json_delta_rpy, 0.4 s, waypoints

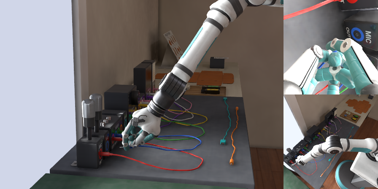R 709 382 40, 56 0 -83, 26 -95 17, 14, tips 0 13 126, 5 -8 143, 2 14 146, 15 -11 104, 22 8 81. Base. Camera 407 1730 519, 18 -96 -21, -98 -19 0

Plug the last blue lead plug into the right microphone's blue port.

{"arm": {"position": {"x": 17.6, "y": -0.4, "z": -1.0}, "rotation": {"roll": 0.0, "pitch": 0.1, "yaw": 0.1}, "grip": 0.11, "thumb": {"thumb_x": 0.0, "thumb_y": 15.1, "thumb_z": -25.7}, "index": {"index_x": -5.7, "index_y": 10.5, "index_z": -5.3}, "middle": {"middle_x": -1.5, "middle_y": -14.5, "middle_z": -6.7}, "ring": {"ring_x": -1.7, "ring_y": -6.9, "ring_z": -10.0}, "little": {"little_x": -1.4, "little_y": -1.4, "little_z": 11.9}}}
